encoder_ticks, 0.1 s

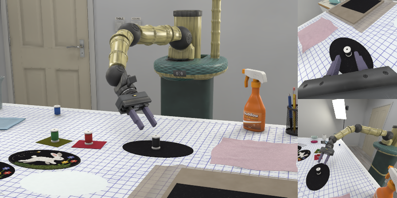R joints 22 80 45 54 9 34 -83, 807 87 73, 43 66 -62, 84 -54 0, 43. Torso joints 803. Camera 2083 533 470, -92 -32 -22, -32 95 -1
2299,2958,2562,2662,2150,2438,1105,43,803

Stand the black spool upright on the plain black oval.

2293,2884,2509,2690,2138,2473,1172,43,803
